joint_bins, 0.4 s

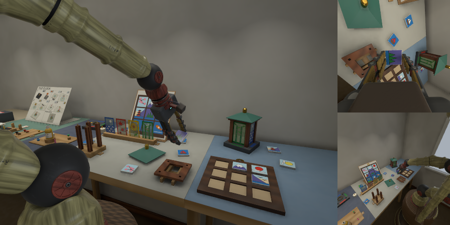R joints 25 -51 60 110 1 28 -89, 427 -177 957, 49 -22 -84, 75 -39 54, 51. Torso joints 69. Base. Camera -219 -323 1210, 93 27 -24, 27 -96 -2

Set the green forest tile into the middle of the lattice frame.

168 168 124 98 129 149 60 82 128 128 128 128
